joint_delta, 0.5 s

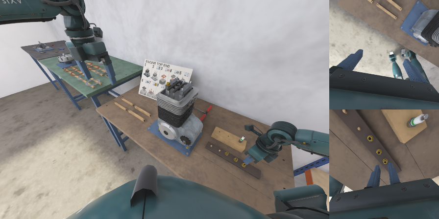R joints 94 97 -124 124 -109 66 10, 272 -417 74, 0 -1 -100, 36 -93 1, 22. L joints 125 29 -116 76 -59 91 13, 525 183 386, 0 0 -100, -46 -89 0, 110. Torso joints 348. Base. Head -7 43. Camera 112 -11 582, 73 -9 -68, -13 -99 0

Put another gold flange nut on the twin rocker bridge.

R470488492481486462483500 L500499500499500501500500 B500500500 E501500
